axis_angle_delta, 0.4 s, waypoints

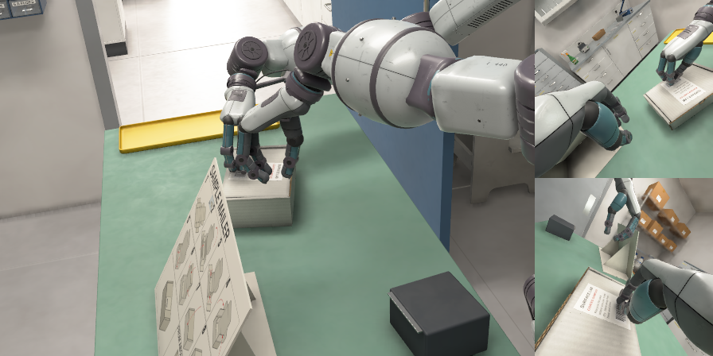R 759 -103 949, 11 36 -92, 26 89 38, 0, tips 20 55 150, 31 67 155, 5 64 154. L 685 114 1050, -4 1 -100, -98 21 4, 18, tips 21 -39 154, 30 -77 155, 6 -78 155. Base. Camera 685 1227 1675, 1 -87 -50, -99 4 -9

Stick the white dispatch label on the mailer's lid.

right position: 0.0 0.1 -1.0; rotation: -0.60 0.80 0.00 0.4; thumb: 0.2 0.6 -0.1; index: -0.1 -0.9 -0.4; middle: 0.1 -0.4 -0.1
left position: 0.2 0.0 -0.2; rotation: -0.19 0.98 0.01 0.1; gripper: 1.9; thumb: 0.0 0.0 0.0
base: 0.0 0.0 0.0
